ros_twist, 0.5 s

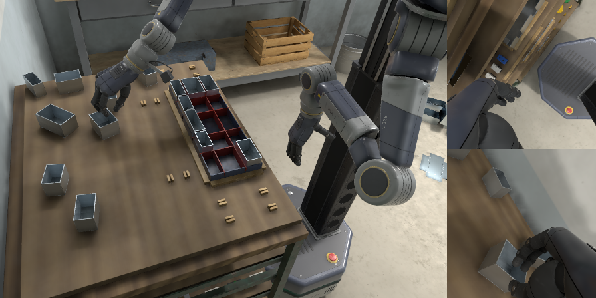R 672 -145 961, 23 -16 -96, 92 35 17, 18, tips 15 30 125, 24 63 125, 6 64 125, -10 40 66, -21 39 60. L 140 88 880, -60 23 -76, -75 15 64, 96, tips 15 12 123, 21 -106 124, 4 -106 125, -13 -107 122, -28 -104 102. Base. Camera 693 664 1576, -30 -65 -70, -93 36 6

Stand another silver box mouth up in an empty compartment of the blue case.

right_twist: {linear: {x: 0.000, y: 0.000, z: -0.001}, angular: {x: -0.01, y: 0.00, z: 0.00}}
right_gripper: {position: 0.018}
right_thumb: {thumb_x: 0.000, thumb_y: 0.000, thumb_z: 0.000}
right_index: {index_x: 0.000, index_y: 0.000, index_z: 0.000}
right_middle: {middle_x: 0.000, middle_y: 0.000, middle_z: 0.000}
right_ring: {ring_x: 0.000, ring_y: 0.000, ring_z: 0.000}
right_little: {little_x: 0.000, little_y: 0.000, little_z: 0.000}
left_twist: {linear: {x: 0.000, y: 0.001, z: 0.000}, angular: {x: 0.00, y: 0.00, z: 0.00}}
left_gripper: {position: 0.096}
left_thumb: {thumb_x: 0.000, thumb_y: 0.000, thumb_z: 0.000}
left_index: {index_x: 0.000, index_y: 0.000, index_z: 0.000}
left_middle: {middle_x: 0.000, middle_y: 0.000, middle_z: 0.000}
left_ring: {ring_x: 0.000, ring_y: 0.000, ring_z: 0.000}
left_little: {little_x: 0.000, little_y: 0.000, little_z: 0.000}
cmd_vel: {linear: {x: 0.000, y: 0.000}, angular: {z: 0.000}}
